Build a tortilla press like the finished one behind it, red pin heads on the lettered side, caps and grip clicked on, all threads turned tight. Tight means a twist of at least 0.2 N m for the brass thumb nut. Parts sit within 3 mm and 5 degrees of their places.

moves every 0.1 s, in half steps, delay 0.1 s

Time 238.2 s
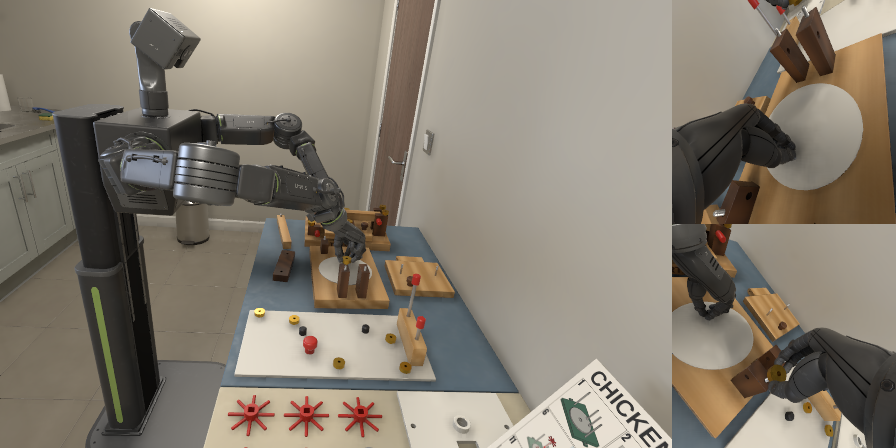C524 R518618459500600500593500537019t513522604i520554605m505553605r491536547l482535543e452550394 L519643502500600500422500562000t512466605i518457606m504458606r490458602l476424592e463563571

L497516500t503475487i498515493m500507496
L496518502t502484493i498510496m500504498
L497520503t504477488i497513494m501505497l500502500
L497522503t507468478i497519489m502508495l500503501
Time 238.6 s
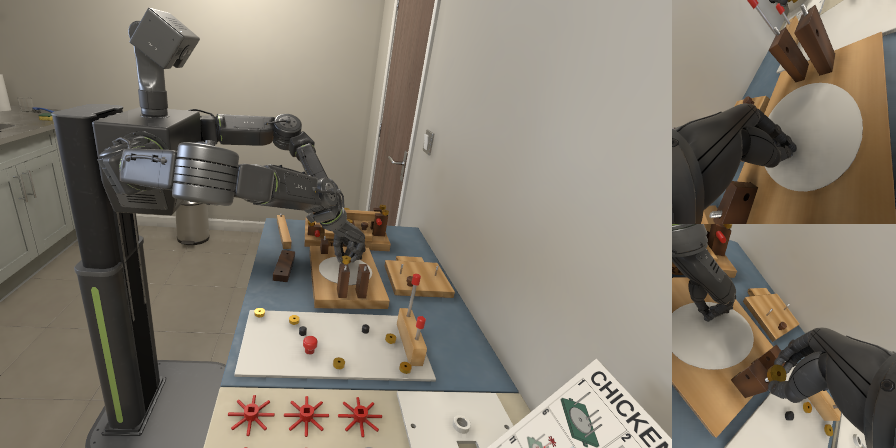C524 R518617459500600500593500537019t513522604i520554605m505553605r491536547l482535543e452550394 L519644502501600500422501562000t511461603i518460605m503460604r490458602l477426592e463564570

R500500503 L499522504t510460465i497526483m502512492l500503501
L497524503t509463470i497524485m502511494
L495524506t510464468i497524484m502511493
Lt509469471m502511493
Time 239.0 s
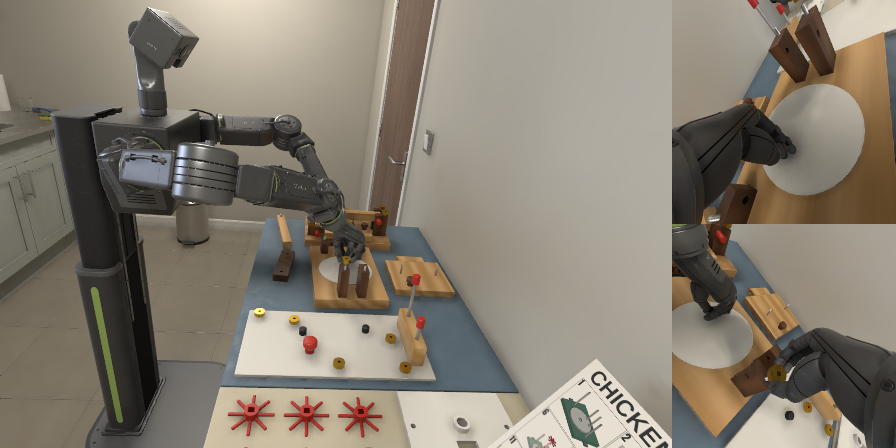C524 R518618459500600500593500537019t513522604i520554605m505553605r491536547l482535543e452550394 L520644501501600500422501562000t511453599i517464603m503461603r490458602l477429593e463565570

Lt506479485i498515491m501507496l500499500
Lt509470473i497521485m501511493l500501500
Ll500501500
Lt508472476i498519486m501510494l500499500
L495524506t506478484i499514490m500507497l500499500
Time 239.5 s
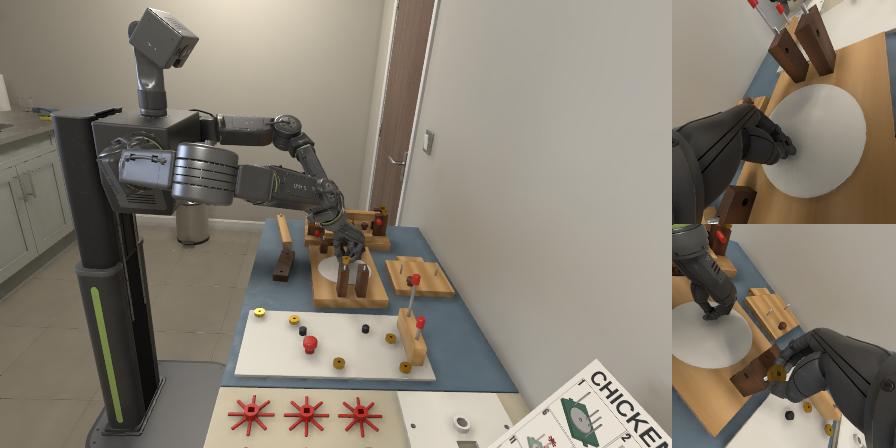C524 R518618459500600500593500537019t513522604i520554605m505553605r491536547l482535543e452550394 L520644501501600500422501562000t512452598i517465602m504462602r490458602l477429593e463565570

Lt504485491i500510493m500505498l500499500
L495524506t501491497i500505496m499501500l500499500
Lt503485492i500507496m499499502
R500502503 Lt508473477i500516490m500503499
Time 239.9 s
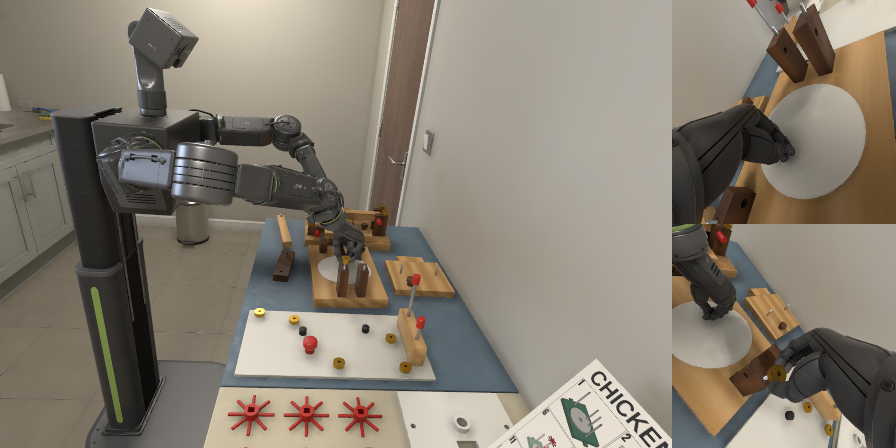C524 R517617459500600500593500537019t513522604i520554605m505553605r491536547l482535543e452550394 L520644501501600500422501562000t510452599i516465600m504467600r490459601l476427592e463565570

R499506504 Lt510471472i500519488m500504498l501501500
R499508504 L498524506
R496508505 L495524506t508474476i499516490m500504498
Lt508474476l500501500
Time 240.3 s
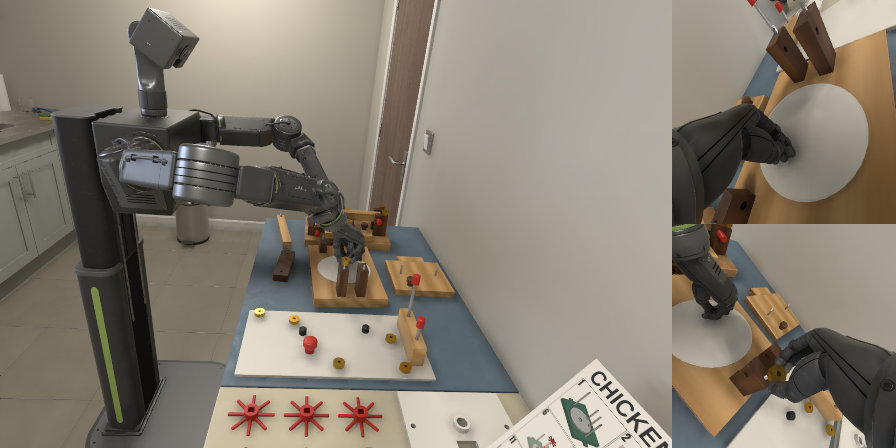C524 R518619459500600500593500537019t513522604i520554605m505553605r491536547l482535543e452550395 L520645501501600500422501562000t512449597i517469599m504467599r490462600l477428592e463565570

R499504504 Li498515491
R500506503 Lt509474475m500504498
hold
R502506501m500497499
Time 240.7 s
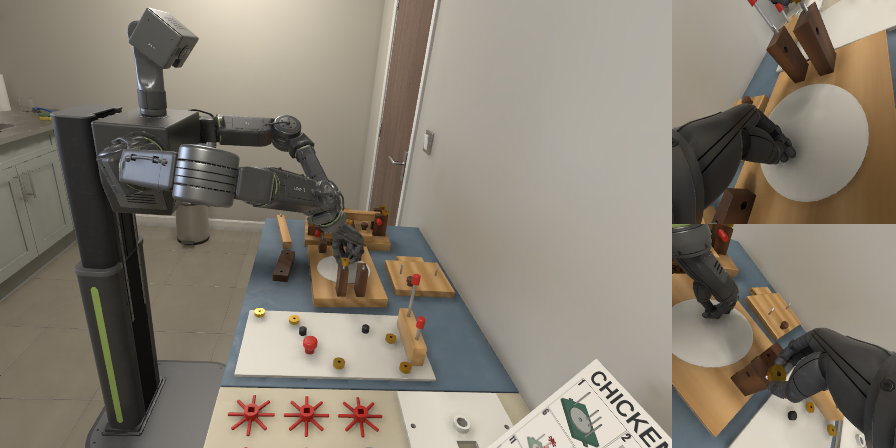C524 R517619460500600500593500537019t513522604i520554605m505553605r491536547l482535543e452550395 L520645501501600500422500562000t512449597i517469600m504467600r490462600l477429592e463565570

R502506501
hold
R500508503t501511497
R500500503t501513497i499493498m500496499 Lt506478482i499511492m500502499
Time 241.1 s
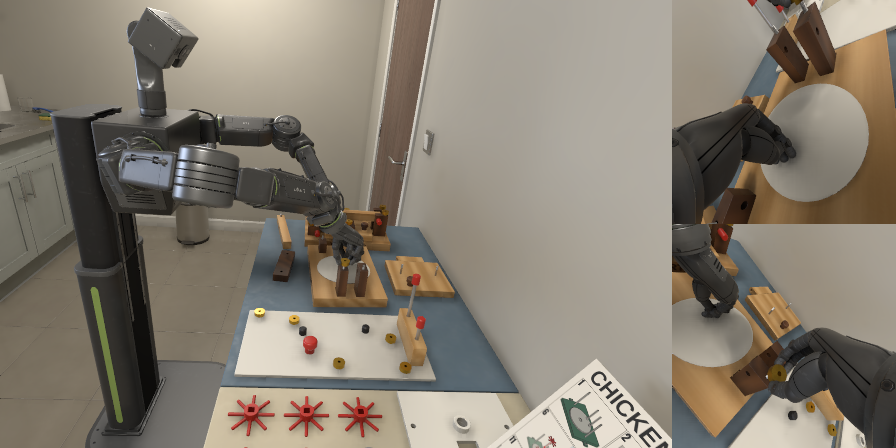C524 R517620460500600500593500537019t513522604i520554605m505553605r491536547l482535543e452551395 L520645501501600500422500562000t512450597i517469600m504467599r490461600l477429592e463565570

Lt505483489i500508494m500499500
Lt503490496i501504497m499497501l500499500
L496524505t502497501i502499500m498495503l500498500
Lt501505505i503495501m498493504
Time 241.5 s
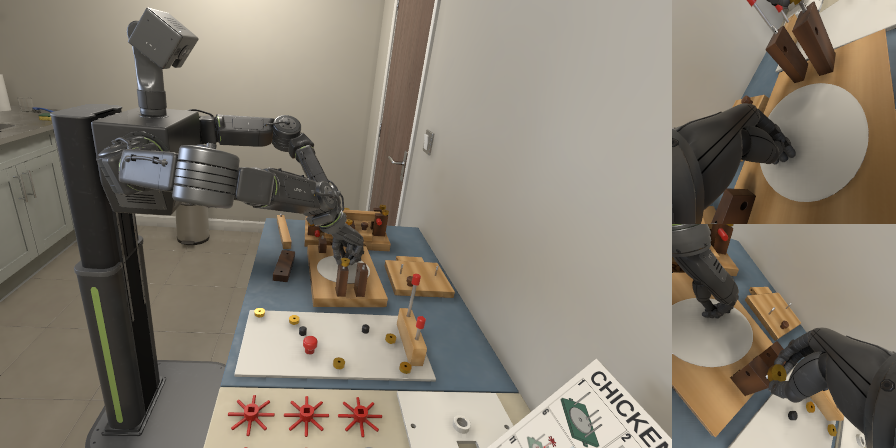C524 R517620460500600500593500537019t512523604i520554605m505554605r491536547l482535543e452551395 L520645501501600500422501562000t510449598i516468599m504466599r490461600l477428592e463565570

Lt500514507i503492502m498492504l500498499
R502500501t501509498i499494499m500497499 Lt502500501i501500500m499497502
R502494501i499494498 Lt505484487i498510495m500503499l501500500
R502490501 Lt508475474i497517492m501507497
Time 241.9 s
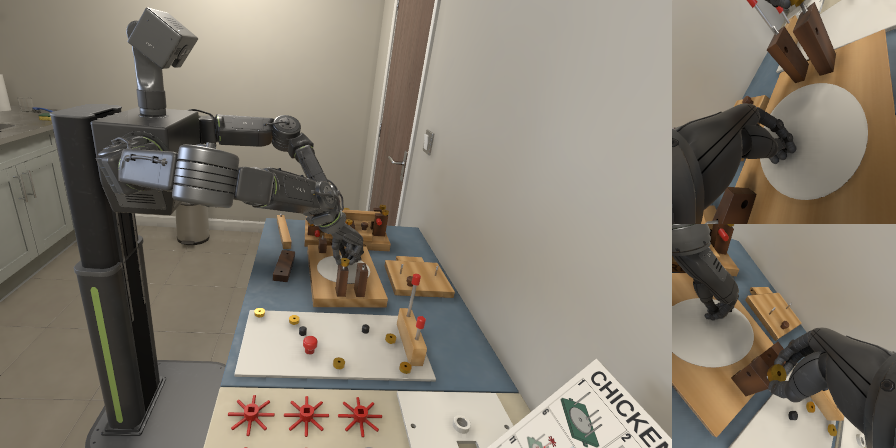C524 R517620460500600500593500537019t512523605i520554606m505554606r491536547l482535543e453551395 L520645502502600500422501562000t511447599i519465599m503463600r490461600l477428593e463565570

Lt507478475
Lt508484484i499515492l499500500
Lt507487488m500504499l500501500
L494524508t507487489
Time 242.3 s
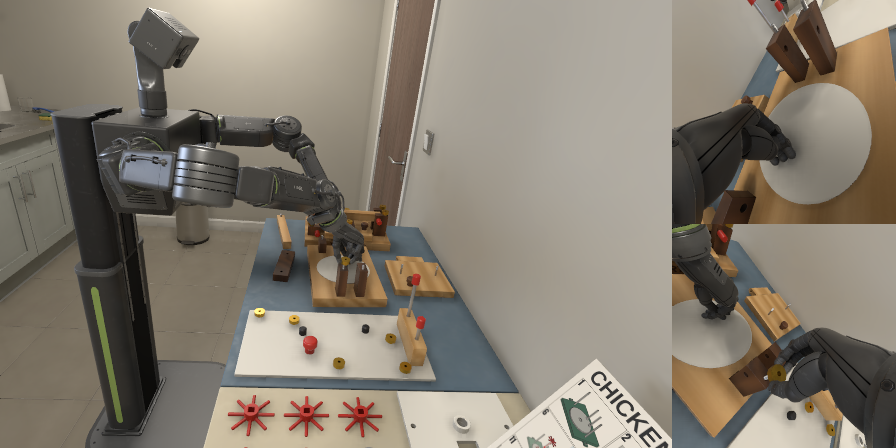C524 R517619460500600500593500537019t512523605i520554605m505554606r491536547l482535543e452550394 L520645501501600500422500562000t511439591i516471598m504467599r491464599l477428592e463565570

L495524506t507486488
Lt507486486i499512492m500504498l500501500
Lt506487487i499511493m500503499
L495524506t505493493i500507497m499501500
Lt503499498i501502500m499499502l500499500
Lt501505502i501498502m498497502
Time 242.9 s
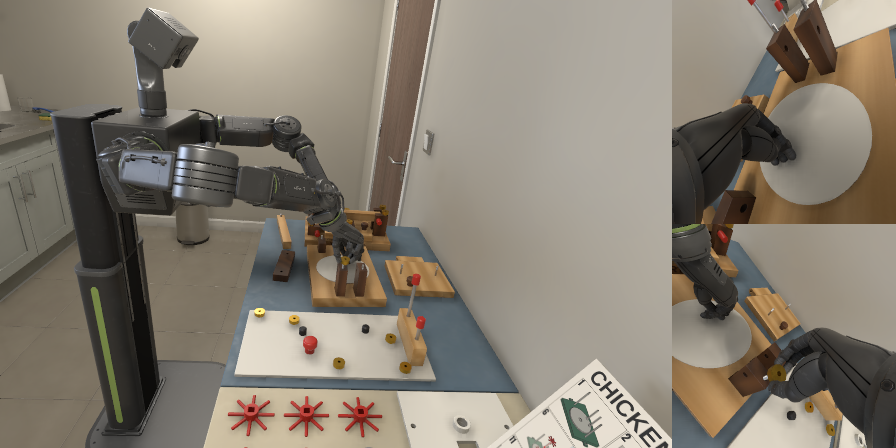C524 R517618460500600500593500537019t512523605i520554605m505554606r491536547l482535543e452550394 L520645501501600500422500562000t513441591i516472598m504468599r491464599l477429592e463565570

Lt500511506i502493505m497494504l500498500
Rt502510497 Lt501517509i502487507m496491505l500498499
Lt500522510i503484508m495490506l500498499
R503502503 Lt500522509i504483507l500498499
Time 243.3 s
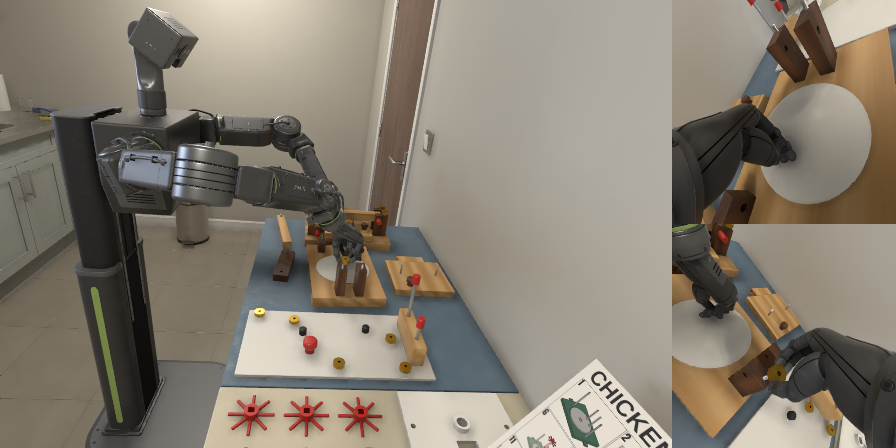C524 R517618460500600500593500537019t513523604i520554605m505554606r491536547l482535543e452550395 L519645502500600500422500562000t510444591i516473599m505468599r491463599l477427592e463565570

R506504502 Li505483507m495489505
Lt499522509
Li505483507m494487506
Li505483507m493487507
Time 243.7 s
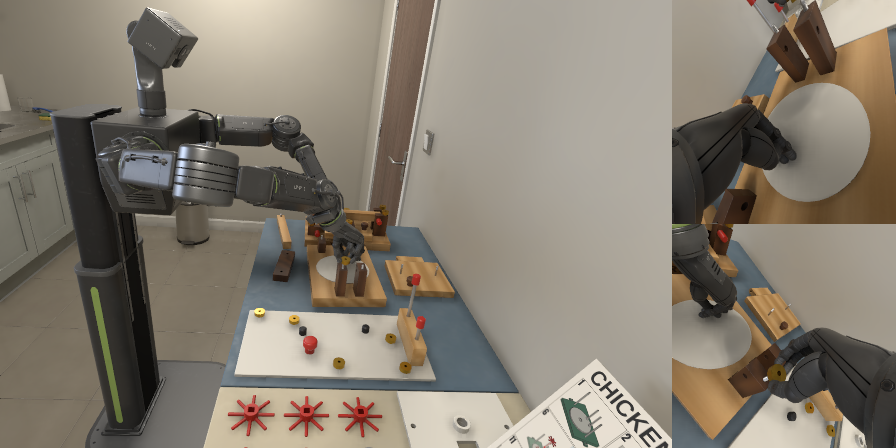C524 R517619460500600500593500537019t513523604i520554605m505554606r491536547l482535543e453551395 L519645502501600500422500562000t511446590i516472599m505470597r490462600l477427592e463565570

hold
Li505483507
Lm492486507
Lt498521510
Li505483507
Lm491485508
hold
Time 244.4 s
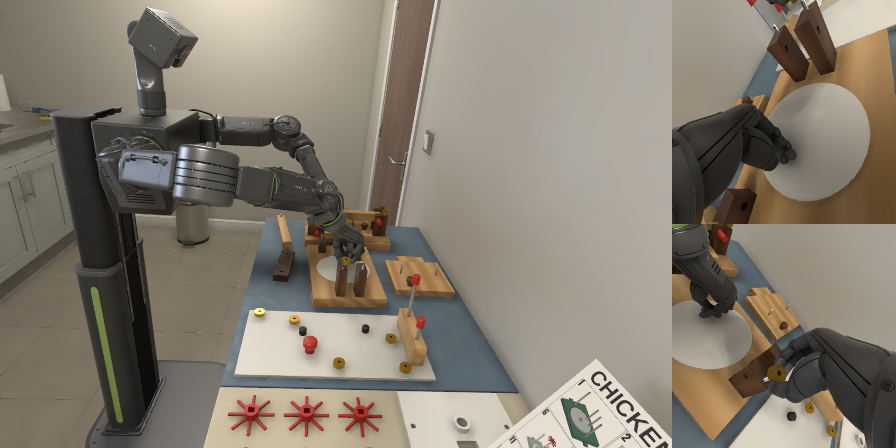C524 R518619460500600500593500537019t513523604i520554605m505554606r491536547l482535543e453551395 L520645501501600500422500562000t511447590i516471600m505471596r490461600l477427592e463565570

hold
L498526506
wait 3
Rt500509498m500496498
hold
hold
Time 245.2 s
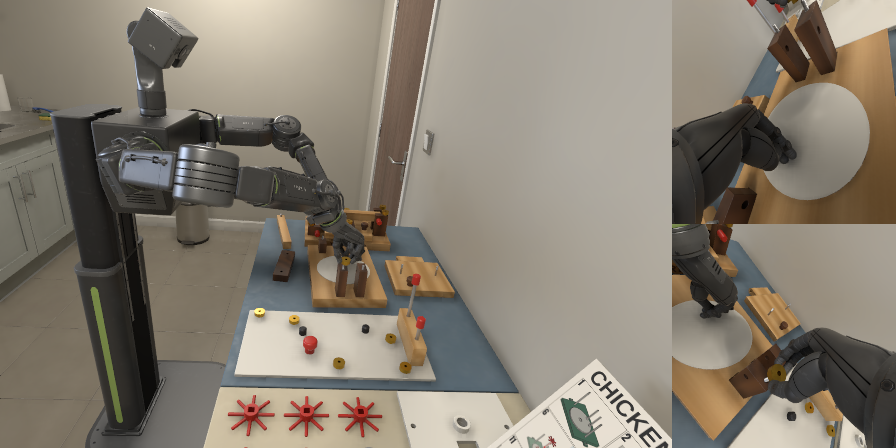C524 R518619460500600500593500537019t513523604i520554605m505554605r491536547l482535543e453551395 L520645501501600500422500562000t511447590i516471600m505470596r490461600l477426592e463565570

hold
Lt498521510
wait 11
R499500502
R495498503498500499500 Lt497521511i506485506
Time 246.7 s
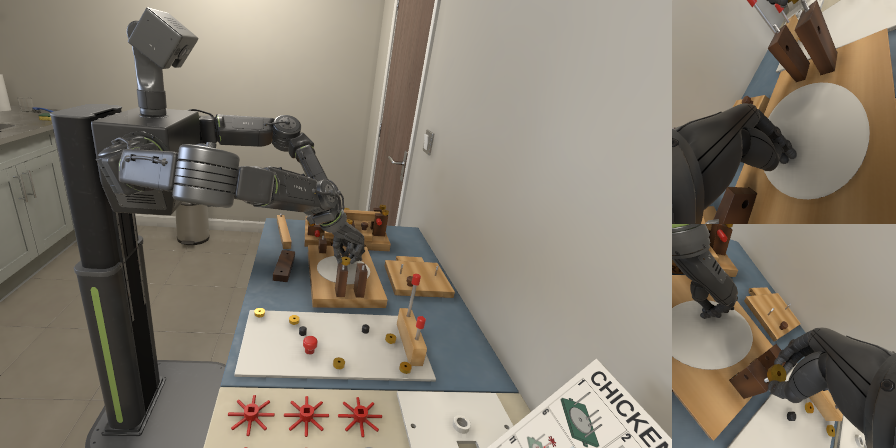C524 R518619460500600500593500537019t513522604i520554605m505553605r491536547l482535543e453551395 L520645501501600500422501562000t512447590i516470600m505470597r490460601l477426592e463565570

Lt496521511
R496500505
hold
R502504501 L496526505i506485506
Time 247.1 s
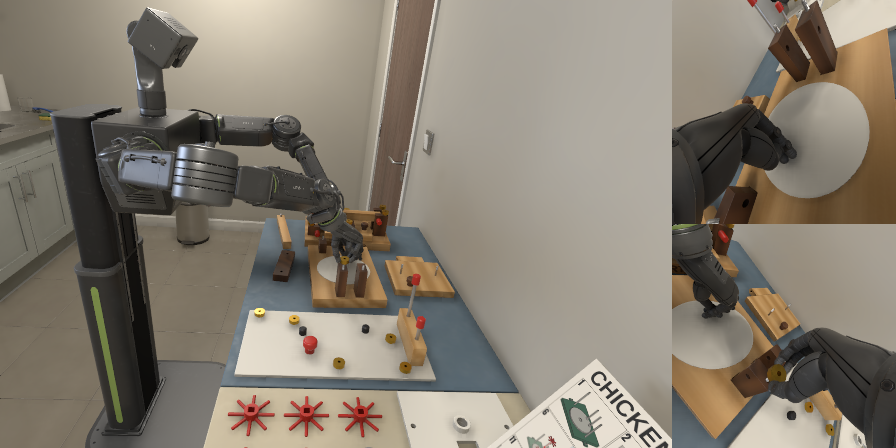C524 R517619460501600500593499537019t513522604i520554605m505553605r491536547l482535543e452550395 L520644502501600500422501562000t511447590i517470601m505470597r490460601l477426592e463565570

R502506501 Lt497521510
R502506501
R500506503 Lt496521511
R500504503 Lm492485507
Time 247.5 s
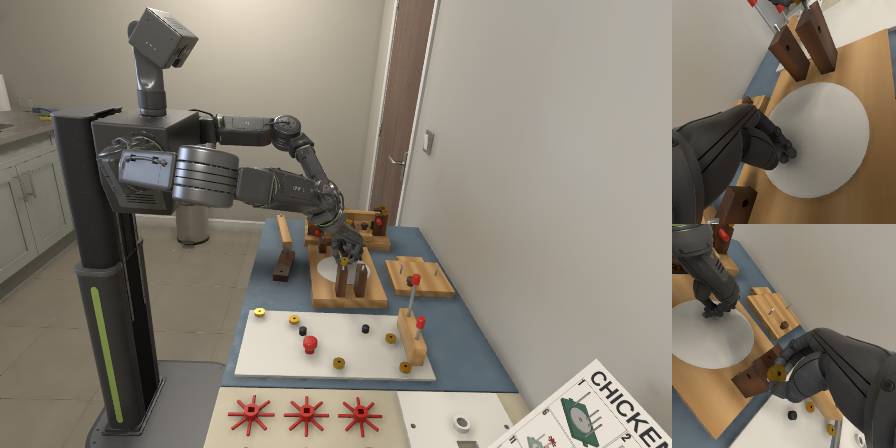C524 R517619460501600500593500537019t513522604i520554605m505553605r491536547l482535543e452551395 L520644501501600500422501562000t512447590i517469601m505470597r490460601l477426592e463565570

R500506503 Li507486506
R502506501 Lt495521511
R502508501 Lt495521512i507487505m492486507
R502500501t501511497
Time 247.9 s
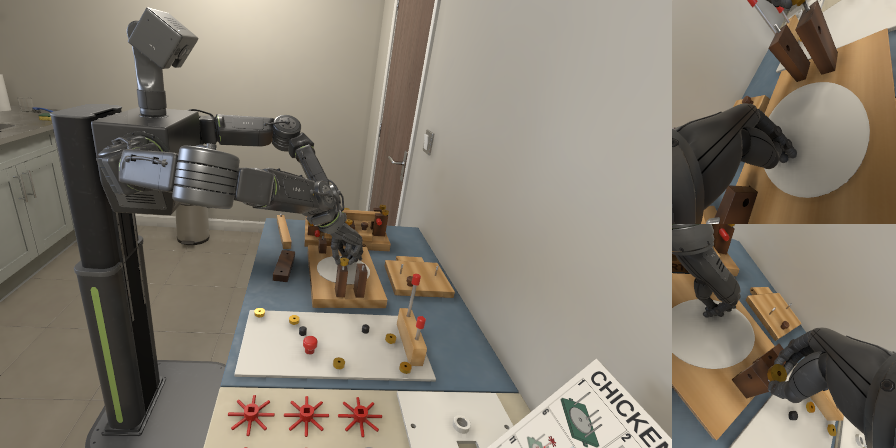C524 R517620460501600500593499537019t513522604i520554605m505553605r491536547l482535543e453551395 L520644502501600500422501562000t511446591i517469601m505468597r490460601l477426592e463565570

Rt501512497i498493498 Lt495521511
Lt495518509i507487505
hold
Li507488504
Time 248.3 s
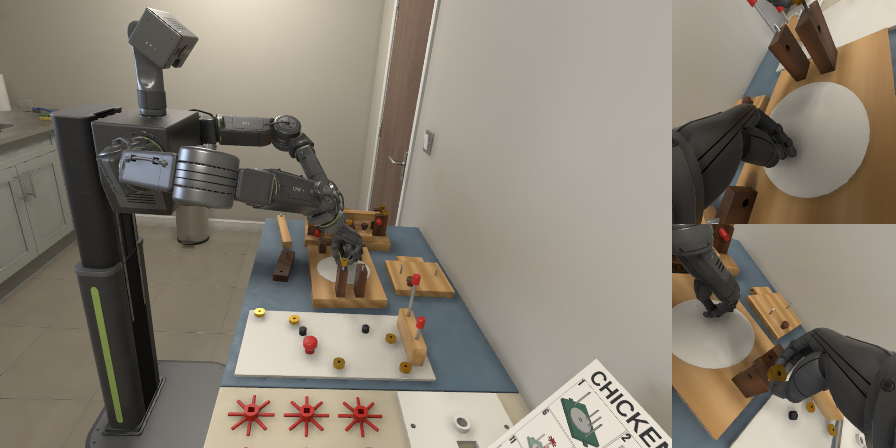C524 R517620460501600500593500537019t513523604i519554605m505553605r491536547l482535543e453551395 L520645501501600500422501562000t511451596i517468600m503462600r490460601l477426592e463565570

Lt495515507
Rt501510498i500494499
Lm494493504
Lt498495496i504499501m496498501l501500500
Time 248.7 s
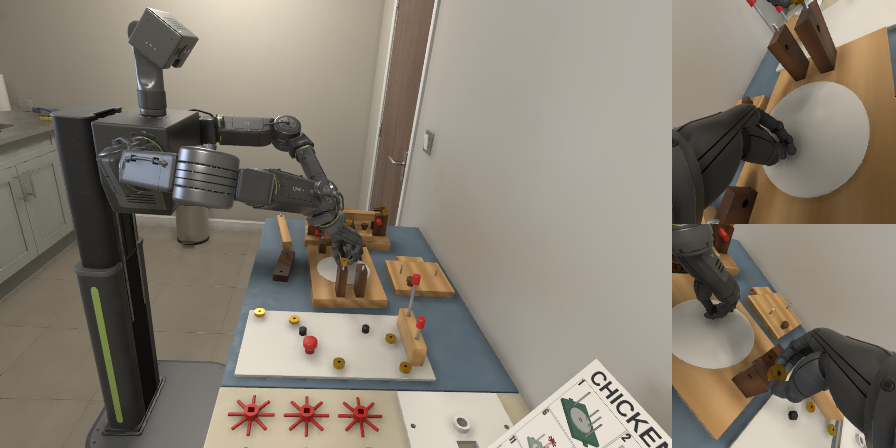C524 R517620460501600500593500537019t513523604i520554605m505553605r491536547l482535543e452551395 L520645501501600500422501562000t511452598i518466599m503462600r490460600l477426592e463565570

R502494501i499494498m500497499 Lt502480484i502508497m500506498l500501500
R502490501 Lt505474475i500512494m499507497l500502501
L496524505t505478480i500513493
R497494503 L495524506t504482484i501513492m498504499r499496503l500502500
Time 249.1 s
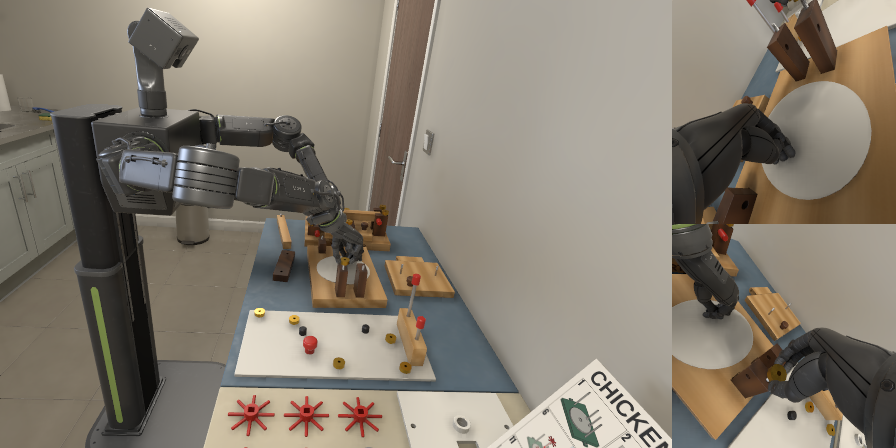C524 R517619460501600500593500537019t513523605i520554605m505553605r491536547l482535543e452551394 L520645501501600501422501562000t513444593i517469598m504468597r490462599l477427592e463565570

R497496503 Lt504482484i500513492m499501501l500501500
Lt504481483
L495524506t505481484m500501501l500501500
Lt504482487i500512493m499500501l500501500
Lt502487493i501508496m499497502
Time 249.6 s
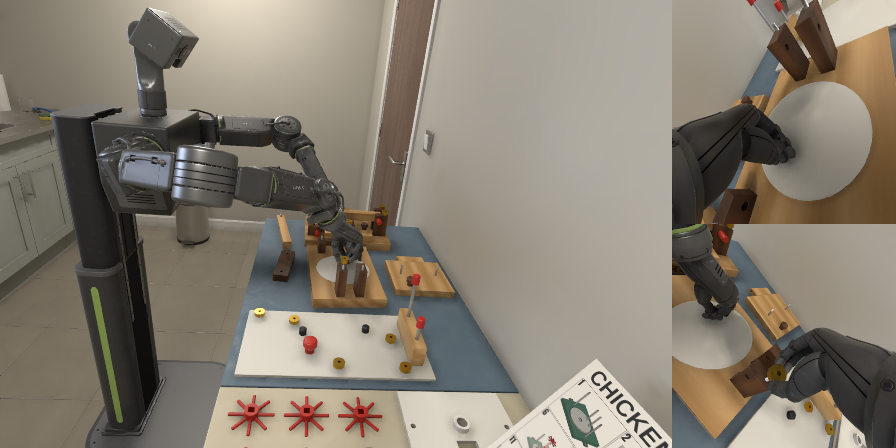C524 R517618460501600500593500537019t513523605i520554605m505553605r491536547l482535543e452551394 L520645501501600500422500562000t513445593i516470598m504468598r490463599l477429592e463565570

Lt500493498i502504497m498496502l500499500
Lt500499503i502501499m497494503
Lt501507506i503496502m496493503l500499500
Lt500516509i504492505m496491505l500498499
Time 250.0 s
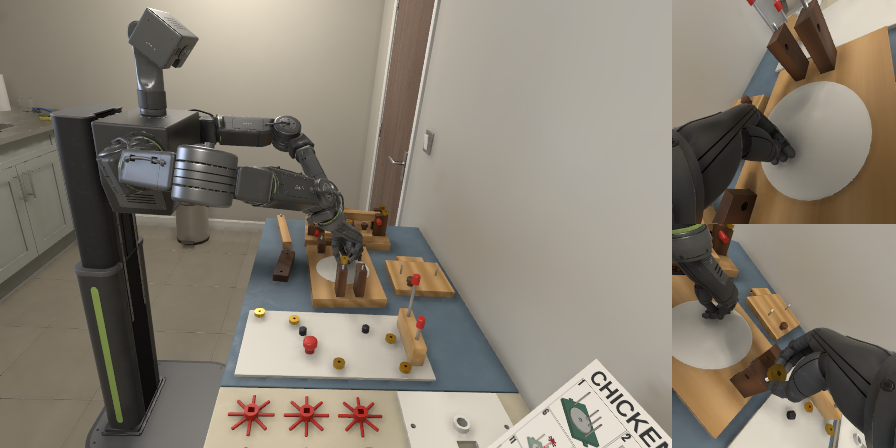C524 R517618460501600500593500537019t513523605i520554605m505553605r491536547l482535543e452551394 L520645501501600501422500562000t509444595i517469598m504467598r490463599l477429592e463565570

Lt500520509i504490506m496490505
L496524505t500510504i503495504m497494504
R502502501 Lt503492492i501504499m498500501l500502500
Lt507479478i500512494m499505498l500504501
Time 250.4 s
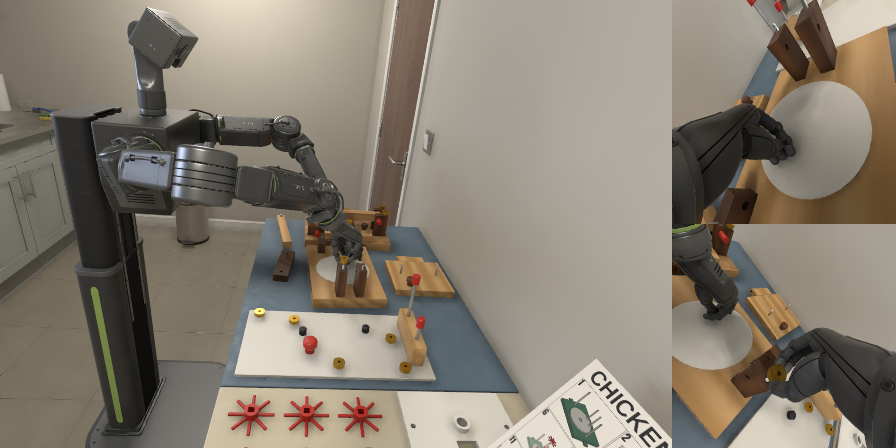C524 R516618460501600500593500537019t513523605i520554605m505553605r491536547l482535543e452551394 L520645502501600500422501562000t511446597i517468598m504464599r490463599l476427592e463565570

R500504500499500502500 Lt507479479i500514493
R499506502 Lt507482482i500513493m499504499l500503500
R499506502 Lt506483485i499512493l501501500
R500506503 Lm500502500l500501500
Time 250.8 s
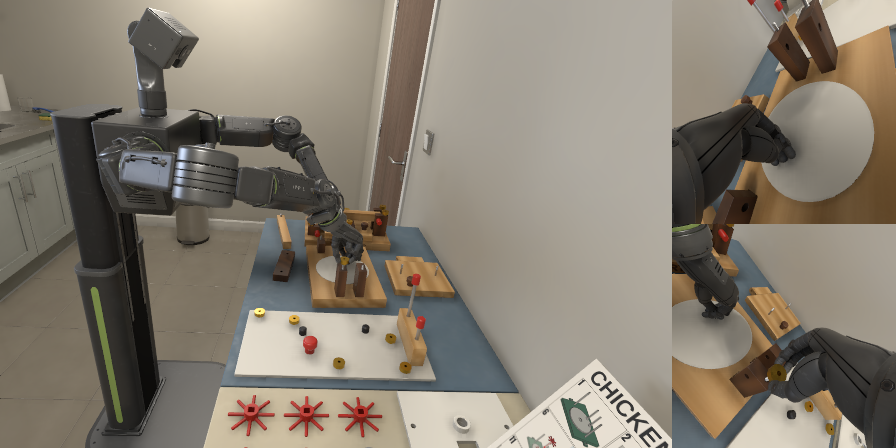C524 R517619460500600499593500537019t513523605i520554605m505553605r491536547l482535543e452551394 L520645501501600500422500562000t513444593i516470598m504468597r491464599l476431592e463565570

Lm500502500l500501500
R502506501 Lt506481484
Lt505486489i500508496m499500500
R500506503 Lt504492494i500504499m499498501
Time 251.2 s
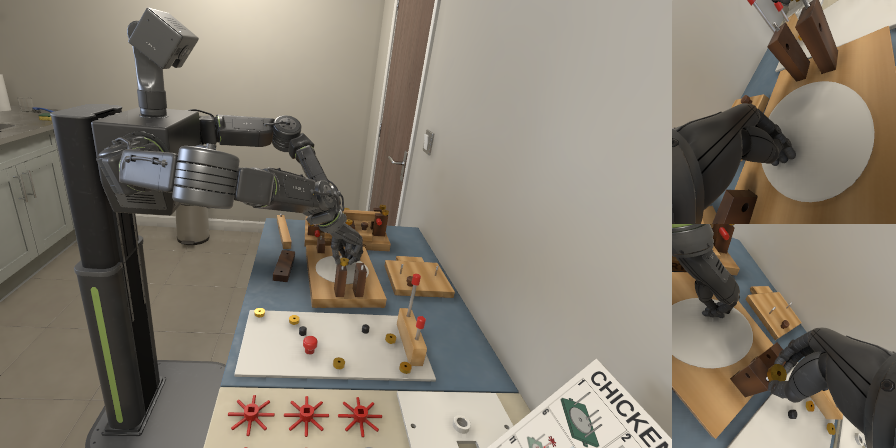C524 R517620460500600499593500537019t513523605i520554605m505553605r491536547l482535543e452551394 L520645501500600500422500562000t512444593i516471598m504468599r491464598l477433592e463565570

R500506503 Lt502499498i501500501m498496502
L498526506t501506503i502496504m497493504l500499500
R502506501 Lt502514506i502490506m496492504
R502506501 Lt501520509i503485508m496489506l500498500
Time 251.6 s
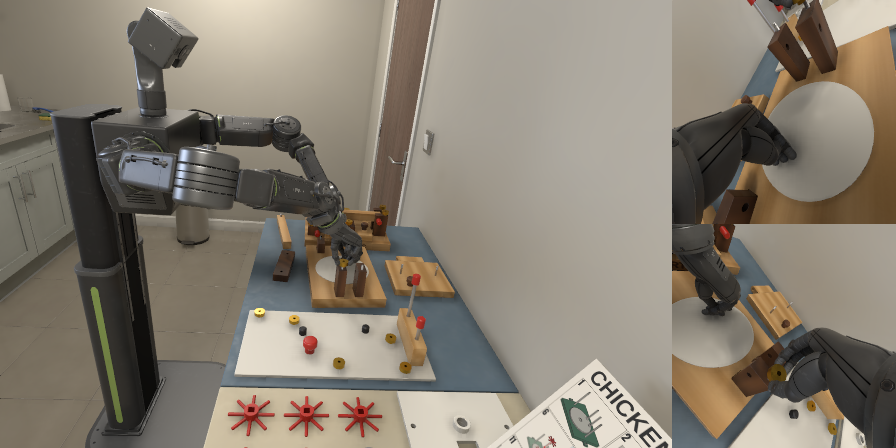C524 R516621460500600499593500537019t513523605i520554605m505553605r491536547l482535543e453552395 L520645501500600500422500562000t510445592i517472598m505468598r491464599l477433592e463565570

R502508501 Lt500520509i504484508
Rt500510497m501498499 Lt499520508i504484507m495488506l500498500
R502506501 L500526503t499520508
Lt499520508i504484507l500498500
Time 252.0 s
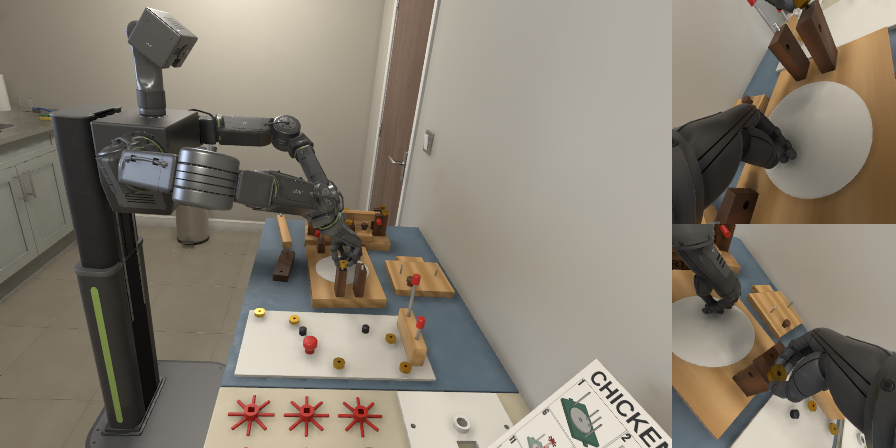C524 R516621460500600499593500537019t513523604i520554605m505553605r491536547l482535543e453552395 L519645502501600500422500562000t511447592i516471600m505469597r490461600l476430592e463565570

Lt498520508i505483507m494487507
Lm494486507l501498500
Rt501511497m499496499 L496526505t497520509
Rt502513497i499493498 L496526505t497519510i506484507m493485508l500498500
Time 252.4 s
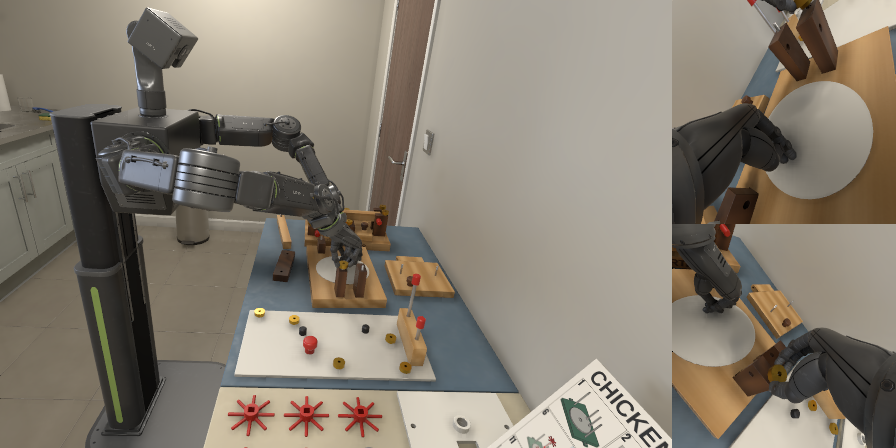C524 R516622460500600499593500537019t512522604i520554605m506554605r491536547l482535543e453552395 L520645502501600500422500562000t512449591i516471600m506470595r490461600l477427592e463565570

Rt502514496m500495499 Lt496519510
R502502504 Lt496519511i507484506l500499500
Lt495519511i507484506l500499500
Lm492485508
R502500501 Lt496520510
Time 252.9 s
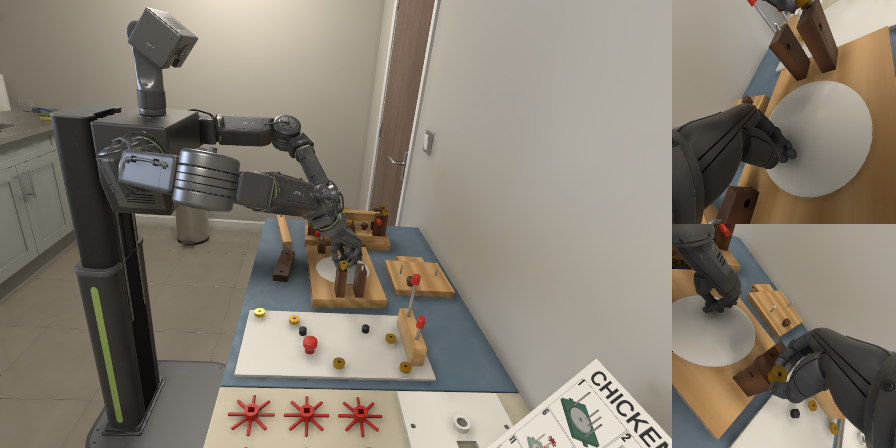C524 R516622460500600499593500537018t512522604i520553605m506553605r491536547l482535543e453552395 L520644502501600501422500562000t511447592i516470600m505469596r490460601l476425592e463565570

Lm492486507
Lt497521509
Rt504515496 Li506485506
Rt503512497i499495499m500496499
R501502506t501505499i500498499m500499499
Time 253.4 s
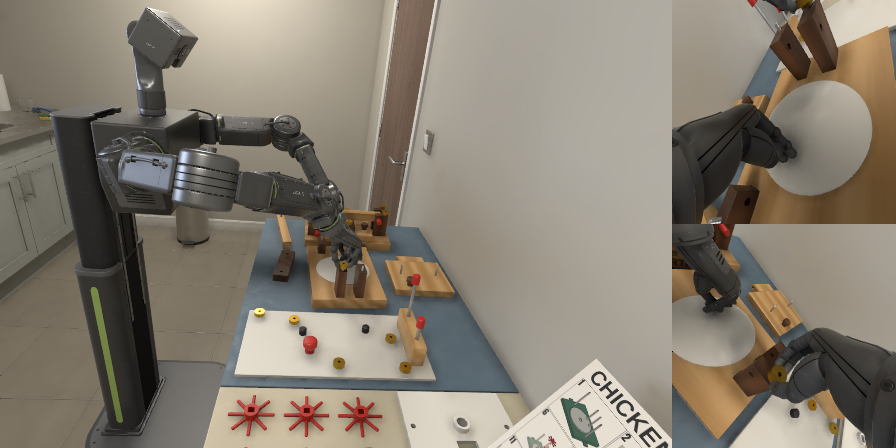C524 R516622459500600499593500537018t512522604i520553605m506553605r491536547l482535543e453552394 L520644502501600500422500562000t511447592i517469601m505469596r490460601l476425592e463565570

R502502507501500498500t499500500i500501500m500501500 L496526505t497521509
Rt500499500
R503500505501502496500t500499500i500502500m500502500
R503498505504502493500t501499500i500503500m500503500 Lt496520510
